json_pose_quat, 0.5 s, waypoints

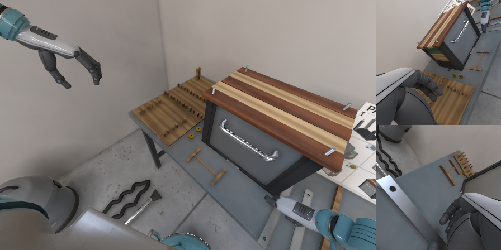R 367 -234 5, 19 -8 -98, 40 92 0, 22, tips 16 21 106, 17 73 108, 6 44 74. L 402 439 340, 0 0 -100, -64 77 0, 60, tips 15 -10 124, 24 -84 125, 7 -84 125. Base. Head 20 49. Camera 171 27 559, 62 23 -75, 35 -94 0
{"right": {"position": [0.367, -0.234, 0.005], "rotation": [0.101, 0.203, 0.974, -0.019], "gripper": 0.022, "thumb": [0.016, 0.021, 0.106], "index": [0.017, 0.073, 0.108], "middle": [0.006, 0.044, 0.074]}, "left": {"position": [0.402, 0.439, 0.340], "rotation": [0.002, -0.342, 0.940, 0.001], "gripper": 0.060, "thumb": [0.015, -0.010, 0.124], "index": [0.024, -0.084, 0.125], "middle": [0.007, -0.084, 0.125]}, "base": [0.000, 0.000, 0.000], "head": [0.353, 0.850]}

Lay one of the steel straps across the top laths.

{"right": {"position": [0.367, -0.234, -0.011], "thumb": [0.017, 0.021, 0.106], "index": [0.016, 0.073, 0.108]}, "left": {"position": [0.401, 0.439, 0.340], "thumb": [0.015, -0.009, 0.124], "index": [0.024, -0.085, 0.125]}, "head": [0.351, 0.851]}
